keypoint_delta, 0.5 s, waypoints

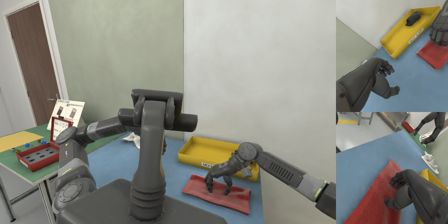R 196 504 540, 0 100 0, -93 0 36, 44, tips 15 17 124, 21 76 126, 4 76 125, -13 77 122, -28 78 109. L -60 387 644, -1 100 0, -61 -1 -79, 44, tips 15 -17 124, 21 -76 125, 4 -77 125, -13 -77 121, -27 -79 109. Base. Camera 523, -1 27 96, 100 3 0

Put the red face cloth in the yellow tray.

R500504500494500502506501497t500504500i500496500m500496500r500496500l500497500 L500500500497500496503500503t500501500i500499500m500500500r499500500l500500500 B500500500
